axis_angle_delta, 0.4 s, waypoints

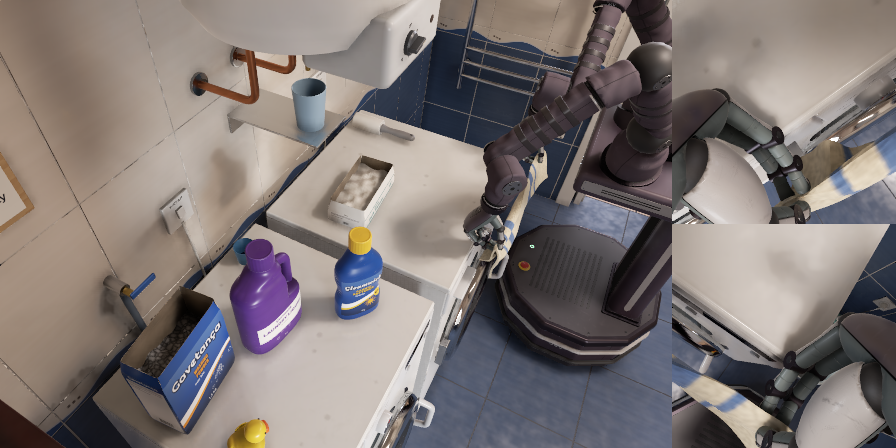R 321 199 877, -50 0 -86, 86 -1 -50, 3, tips 15 21 140, 23 39 139, 5 39 138, -9 36 58, -23 35 52. L 320 607 877, -50 0 -87, -87 0 50, 1, tips 14 -23 139, 23 -39 139, 6 -38 138, -9 -36 57, -23 -35 52. Camera 244 1578 1899, 34 -59 -73, -87 -50 0

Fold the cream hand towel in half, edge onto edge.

right position: 3.9 -0.1 -0.1; rotation: 0.73 0.28 -0.62 0.1; gripper: 0.0; thumb: 0.3 2.6 -0.7; index: -0.4 -0.9 -0.5; middle: 0.0 -0.9 -0.5; ring: 0.0 0.0 0.0
left position: 3.9 0.0 -0.2; rotation: 0.89 -0.17 -0.42 0.1; gripper: 0.0; thumb: 0.3 -2.5 -0.7; index: -0.4 0.9 -0.5; middle: -0.2 0.8 -0.6; ring: 0.0 0.0 0.0
